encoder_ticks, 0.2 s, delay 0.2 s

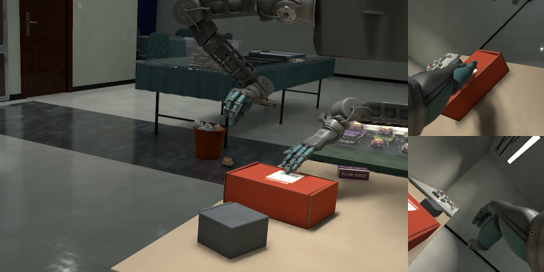R joints -42 89 -61 137 95 102 -55, 176 -370 1006, 66 -25 -71, 73 -2 68, 40, tips 15 19 124, 24 74 125, 7 74 125, -10 40 66. L joints -25 8 -61 113 -40 -53 31, 194 -126 880, 13 -9 -99, -82 55 -15, 19, tips 55 -104 74, 27 -138 103, 6 -138 116, -18 -142 101. Torso joints 488. Base. Camera 1686 39 1312, -93 -30 -23, -32 94 6
1567,3061,1349,3605,3126,3206,1424,40,15,19,124,24,74,125,7,74,125,-10,40,66,1759,2135,1357,3339,1593,1448,2401,19,55,-104,74,27,-138,103,6,-138,116,-18,-142,101,488,0,0,2048

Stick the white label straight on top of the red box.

1567,3061,1349,3604,3125,3206,1424,40,15,19,124,24,74,125,7,74,125,-10,40,66,1771,2114,1337,3450,1633,1325,2316,29,55,-104,74,27,-143,97,4,-153,103,-18,-144,98,488,0,0,2048
